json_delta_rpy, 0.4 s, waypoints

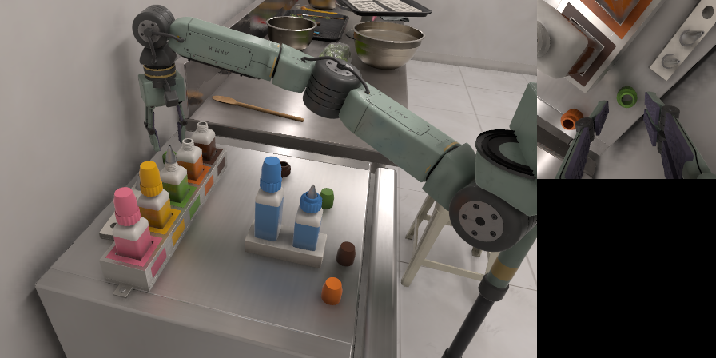R 878 -138 65, -1 0 -100, 75 67 -1, 49. Base. Camera 466 581 538, 19 -79 -58, -96 -26 5

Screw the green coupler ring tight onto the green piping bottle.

{"arm": {"position": {"x": 0.2, "y": 0.8, "z": -43.5}, "rotation": {"roll": 0.0, "pitch": -0.3, "yaw": 1.7}}, "base": {"forward": 0.0, "left": 0.1, "turn_left": 0.0}}
